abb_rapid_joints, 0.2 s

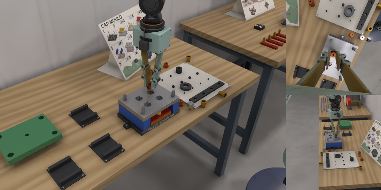R joints 52 34 102 0 45 115, 502 -597 132, 0 0 -100, -23 97 0, 21. Torso joints 56. Camera 1166 99 780, -53 -60 -60, -75 66 0
MoveAbsJ [51.7,33.6,101.5,0.0,44.9,115.3], vmax, fine, tool0;
g_MoveTo 21.0;
Set_torso [55.8];

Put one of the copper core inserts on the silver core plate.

MoveAbsJ [51.7,33.6,101.5,0.0,45.0,109.1], vmax, fine, tool0;
g_MoveTo 0.1;
